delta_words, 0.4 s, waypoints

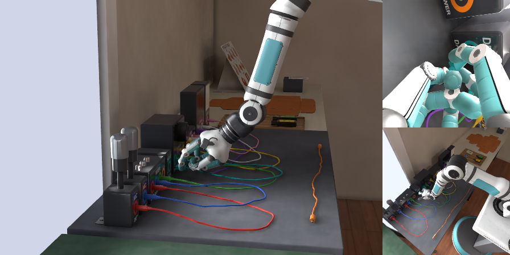R -10 485 1650, -71 69 14, -3 -23 97, 20, tips 0 14 126, 20 -8 146, 12 19 146, 15 -10 105, 22 8 81. Base. Camera 519, 0 21 98, 100 0 0

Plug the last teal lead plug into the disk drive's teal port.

R left 10 away 1 tipaway 0 open 7t500515477i492519492m503480492r497493489l498499512 B500500500
